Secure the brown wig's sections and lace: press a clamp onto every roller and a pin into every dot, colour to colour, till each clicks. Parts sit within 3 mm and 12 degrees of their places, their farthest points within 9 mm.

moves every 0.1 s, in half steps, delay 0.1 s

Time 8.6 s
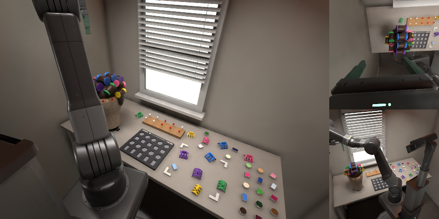C534 R400534455500600500589500455110e431502371

hold
hold
hold
hold
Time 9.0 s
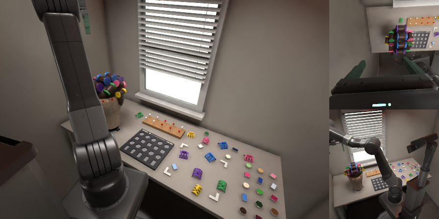C534 R400534454500600500589500455110e430502371

hold
R504484501506498502460
R512470505512494507460
R534464503519488511460
R557468498525484510500
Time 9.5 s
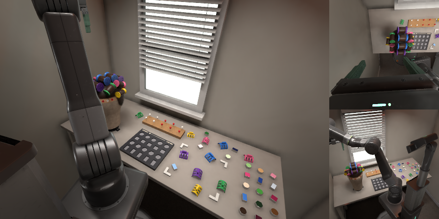C534 R401531455498600504590504457110e431501370

R580484486523482506500
R594508474520482501460
R598526467516484500460
R596534460511488496475
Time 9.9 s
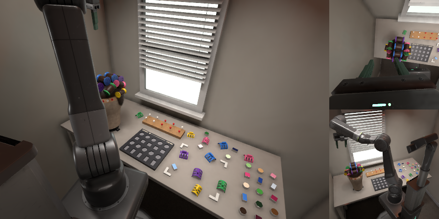C534 R416528453491598520594514470049e443494355

R593538457508494496500
R590542455507496495500
R588546454505498494500
R585550451502498494500
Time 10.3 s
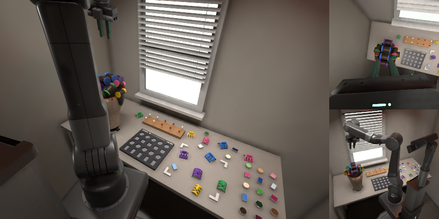C534 R436537444492596526596514478024e452491338

R583552450502500494500
R583552450502502494500
R581552450502504494500
R579554449501504496500
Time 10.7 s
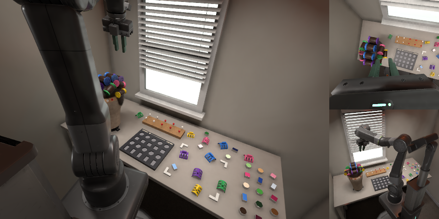C534 R454548433495596528597511478024e455491324

R578556447499506494500
R576558446498508493500
R576558446498508493500
R575558445498508493500
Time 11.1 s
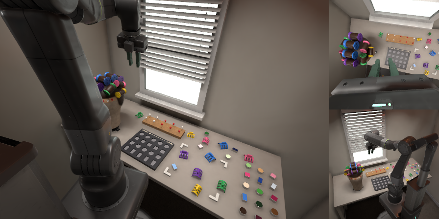C534 R471560422500596529596508474024e454492315

R573558444497510495500
R573560444495512496500
R573562444495514496500
R571562442494514495500
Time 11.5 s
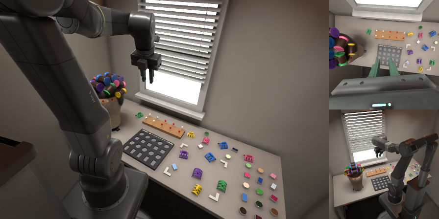C534 R487573409505596526594504468024e450493312

R569562443493514496500
R567562441491514498500
R567564439491516498500
R567566439490516499500
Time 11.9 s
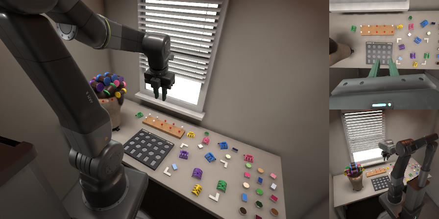C534 R502587396509597521591501458024e447492316

R564566439490516499500
R563566440490514502500
R561566439490514502500
R561568439490514502500
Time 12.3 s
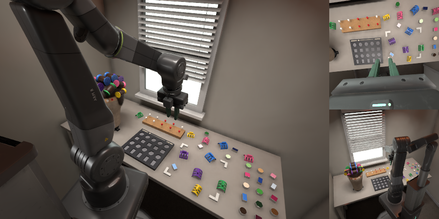C534 R515601383510599514585499448024e451491327

R558570436489514504500
R555572437491512505500
R554572438492510504500
R552572437495510503500
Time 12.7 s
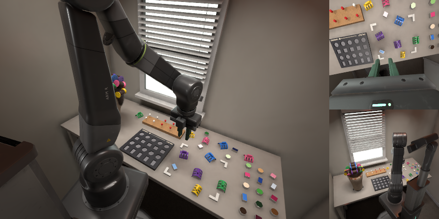C534 R528617369507600507580499440024e465492339

R550574437495508503500
R548576439495504503500
R544580441
R537580443497500500500
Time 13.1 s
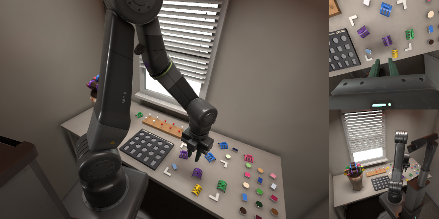C534 R538633355504600503577499436024e485497346

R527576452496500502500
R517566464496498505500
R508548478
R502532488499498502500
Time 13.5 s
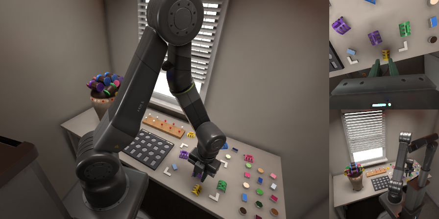C534 R544649345501600501577500436024e506506348

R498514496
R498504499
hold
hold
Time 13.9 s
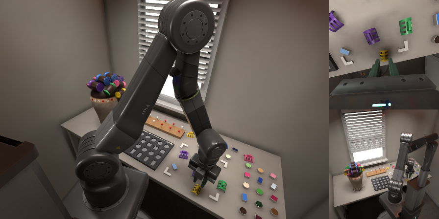C534 R545653343500600501578500437024e510509349

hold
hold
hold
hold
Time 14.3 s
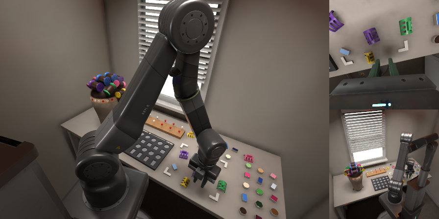C534 R545653343500600500578500437024e510509349

hold
R488488508496496502500
R475480518492494506500
R463482526485490511500
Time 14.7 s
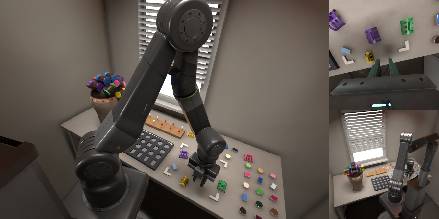C534 R543652344499600499579500439024e509508349

R459490528477488515500
R462502523477490515500
R469510516481492513500
R478512511487492510500
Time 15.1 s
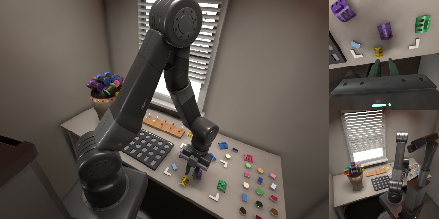C534 R536651349489598483583500445024e505508357

R485510508492494506500
R491506505
hold
R498500499500500500500
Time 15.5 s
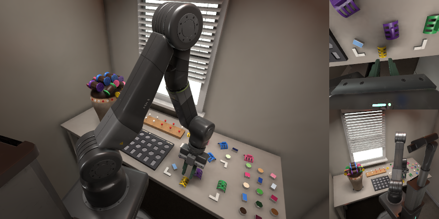C534 R533653351486597478585500448024e507511362

R498500499
R497500500
R494510501
R493524502
R492534504
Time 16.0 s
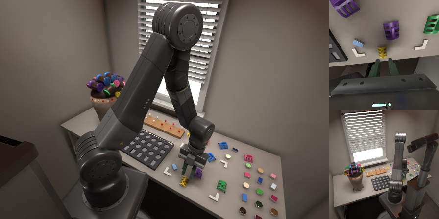C534 R533654351486596478585500448024e508511363

R490534502
R493530502
R497524500
R498514499
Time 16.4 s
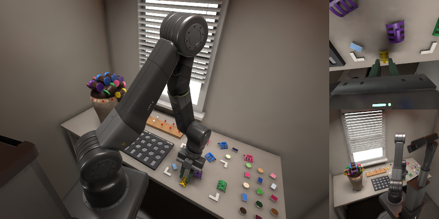C534 R531661352486596478585500448024e513516367

hold
hold
R497498500500500500476
hold
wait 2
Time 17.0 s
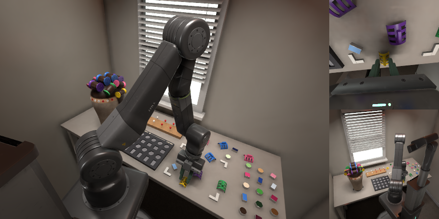C534 R531663352486596478585500448024e514518368

hold
hold
R498496499
R497480500
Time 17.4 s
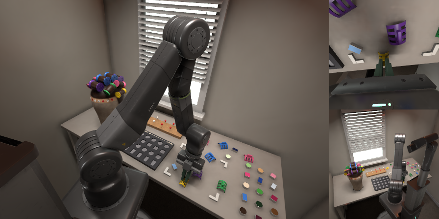C534 R531663352486596478585500448006e514518368

R495458503503500503500
R484436516505498512500
R473420532509498523500
R461416550513498529500
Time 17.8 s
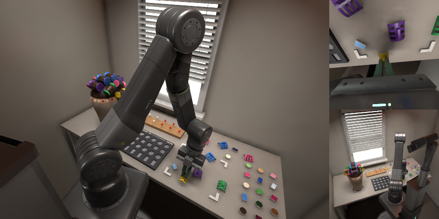C534 R530655353483596480585504448006e508512364

R452418561513496531500
R444424568511496530500
R443428572511496527500
R441432574512498526500
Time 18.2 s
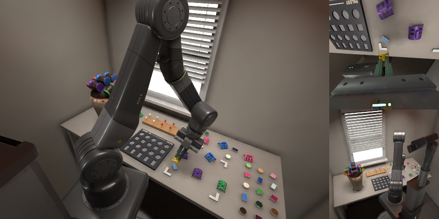C534 R521637365463592487583526452006e496504360

R440434575512498526500
R439436574511498525500
R437440575509498523500
R436442577509498523500
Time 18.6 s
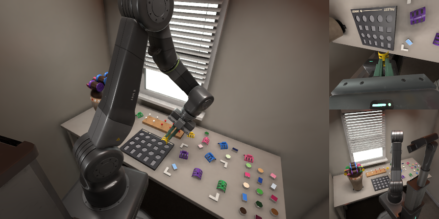C534 R509623381448585493578545456006e487501360

R436444577511498525500
R434446576511498525500
R433448577509498523500
R430452577508498525500
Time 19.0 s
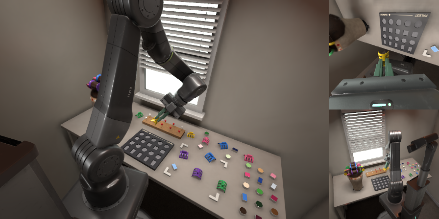C534 R495611398434575498570560462006e481499361

R429454579509498526500
R428458578512498526500
R423462577513498529500
R420468574513498531500
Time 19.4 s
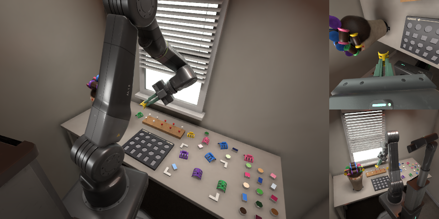C534 R481601415422563502559574468006e478500365

R421474570513498531500
R427486556511498527500
R435498540509498523500
R453506526507498516500
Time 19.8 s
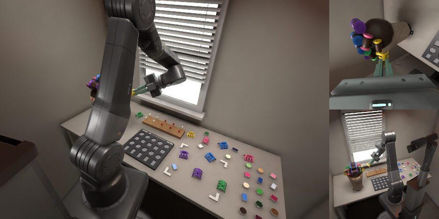C534 R464596429411545504542587477006e477503373

R469508513505500509500
R485506503
hold
R498500499
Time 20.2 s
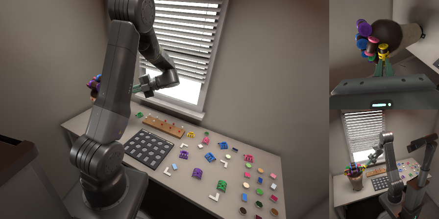C534 R457597433407537505535592480006e477505378

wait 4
R498498496
hold
hold
hold
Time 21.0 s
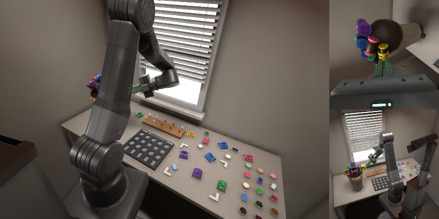C534 R457597433407537505535592480006e477505378

R487504500500498500500
R475510502
R471512504500498500500
R473510504
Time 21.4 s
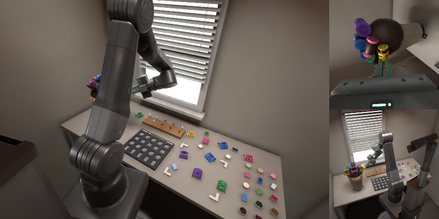C534 R454599434407537504535592481006e476505379

R475508505
R478508505
R475508505
R469510506
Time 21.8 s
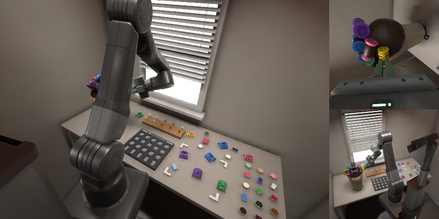C534 R451600435407537504535592481006e475506380

R466510506
R465512507
hold
R468512507
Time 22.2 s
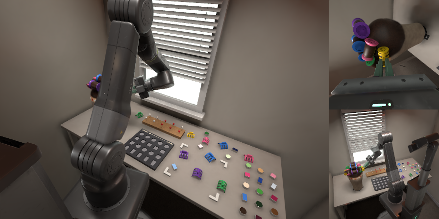C534 R451600435407537504535592481006e475506381

R479506503
R490502499
R493502499
hold
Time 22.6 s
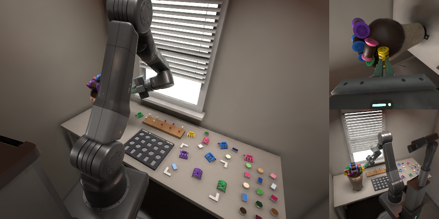C534 R451600435407537504536591481006e475506380

hold
R497498497
R504498495
R505496497
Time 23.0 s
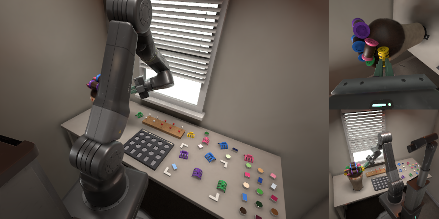C534 R451600435407537504535591481006e475506380

hold
hold
R505496497500498500511
hold
R507496495
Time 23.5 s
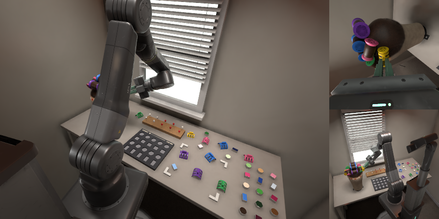C534 R451600435407537504536591481006e475506380

hold
hold
hold
R508496496500500500525
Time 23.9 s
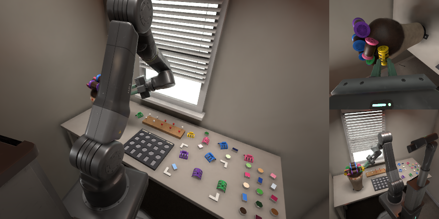C534 R452600434407537504535592481017e475506380

R524488494
R544484487504502493500
R558486481507506482500
R567496475510508472500
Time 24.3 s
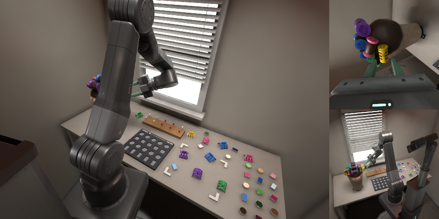C534 R457598433408539504537591481042e477505378

R571508471513510466500
R575520466514510465500
R580528460514510465500
R584536455512510463500
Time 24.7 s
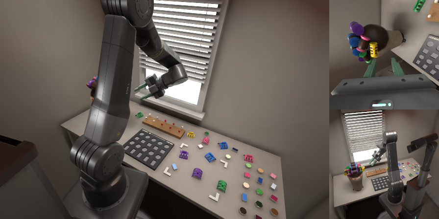C534 R473599427420558515556582486042e476500367

R587542452512510463500
R588550451512510463500
R589554449511510465500
R589558449513510466500
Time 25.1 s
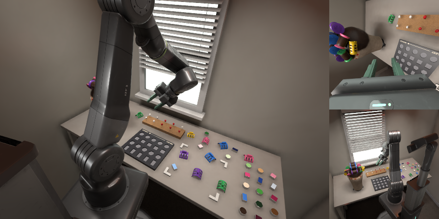C534 R492608417439574527574566488042e477498359

R586560450514510465500
R583564450512510463500
R582566451512510463500
R578566453512512463500
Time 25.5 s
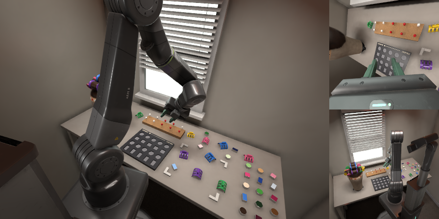C534 R510621406461584538588546487042e482498356

R573568456512512463500
R565566463512510463500
R558564468512510463500
R547560474513510466500
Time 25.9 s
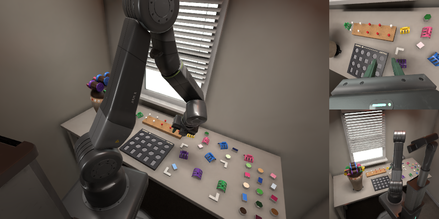C534 R526636397488587548596523483042e492501355

R535554480510510472500
R522546487506508477500
R514534493504504483500
R505522497502502491500
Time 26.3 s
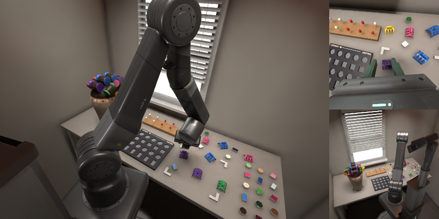C534 R535648393509583555597504477042e505507355

hold
hold
hold
hold
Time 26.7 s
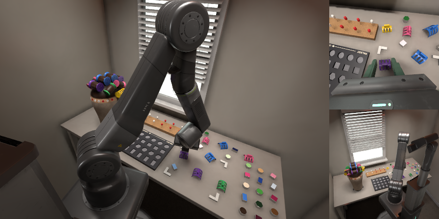C534 R536650392513582555597500477042e509510355

hold
R496500502
hold
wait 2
R498510499501500498500
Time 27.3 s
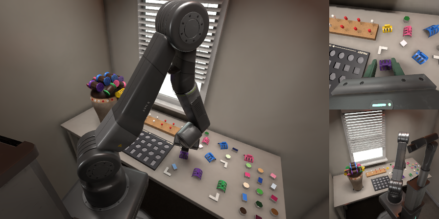C534 R535651392513582555597500477042e509510355

R498524499
R498532499
R498534499501500498500
R498530499
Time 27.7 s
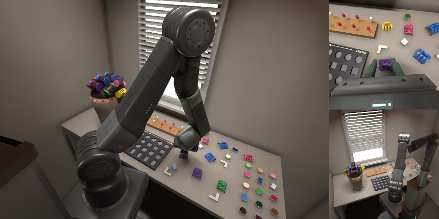C534 R535655392513582556597500477042e514513356

R497524500
R497512500
hold
hold
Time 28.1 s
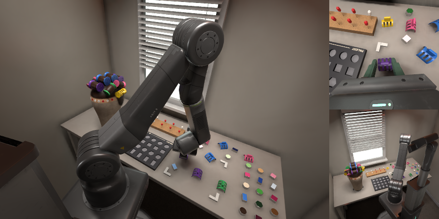C534 R535660392514582556597500477042e520518357

R498500499500500500460
R498500499500500500460
R499498502500500500460
R499498502500500500460
hold
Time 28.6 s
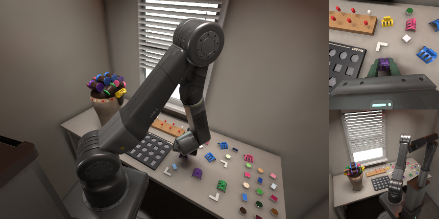C534 R535660392514582556597500477023e520518357

hold
R498496499
R497478500
R495456503504502501500
R487430513512502505500
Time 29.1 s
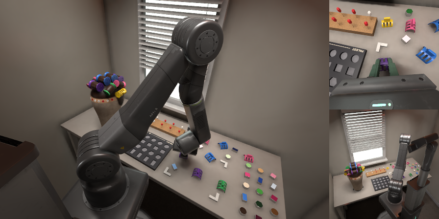C534 R536659392514582556597500477023e518516356

R478412523518502510500
R468404536520502514500
R459404544520498519500
R452408548516492521500
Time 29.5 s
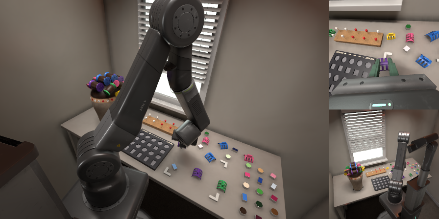C534 R531641397510576565596509475023e503505352

R448412550513490522500
R444416555510486519500
R443418556506482518500
R440424557503480518500
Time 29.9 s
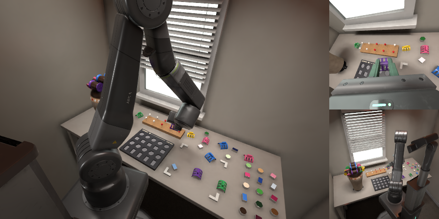C534 R521622408494569572595525484023e485497349

R437426557502480517500
R436430558498480514500
R434432560494478513500
R433436559491478514500
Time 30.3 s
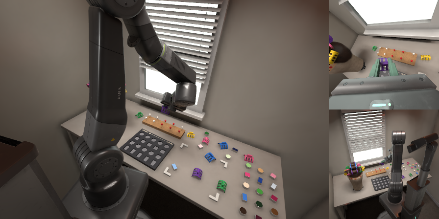C534 R508606421475567570593537498023e472494347

R433438559490480512500
R432440560485480511500
R430444562484480510500
R430448562481482507500
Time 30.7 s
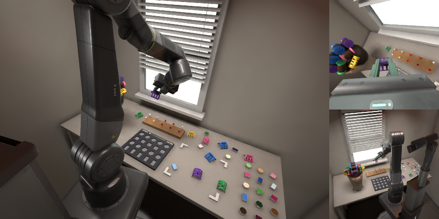C534 R493593434459570558589545508023e466493347

R429452560479484506500
R429454560476488504500
R429458560473490501500
R428464562470494498500
